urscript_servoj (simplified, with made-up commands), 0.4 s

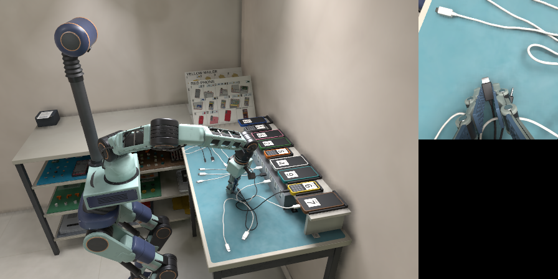R joints 58 61 63 92 -42 70 -111, 498 -110 25, -16 24 -96, 83 55 0, 16. Torso joints 291. Base. Camera 191 -1113 871, 18 85 -49, 97 -23 -4
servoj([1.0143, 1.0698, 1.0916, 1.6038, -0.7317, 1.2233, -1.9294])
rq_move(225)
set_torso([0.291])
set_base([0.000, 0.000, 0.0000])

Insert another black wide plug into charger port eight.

servoj([1.0395, 0.9986, 1.1120, 1.5817, -0.6498, 1.2394, -1.8227])
rq_move(255)
